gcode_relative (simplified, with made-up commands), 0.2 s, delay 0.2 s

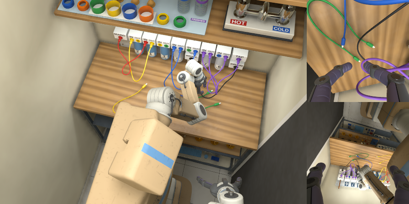R 297 37 536, -10 47 -87, -98 -21 0, 126, tips 0 -74 146, 0 74 147. L 180 607 161, 29 6 -96, 16 98 11, 22, tips 0 19 146, 0 -19 147. Base. Camera 170 -195 1622, -15 41 -90, 97 24 -6

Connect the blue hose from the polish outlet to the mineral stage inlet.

T2 G91 G1 X-0.5 Y-8.2 Z-35.3 A-2.0 B-0.2 C-5.3 S22.4
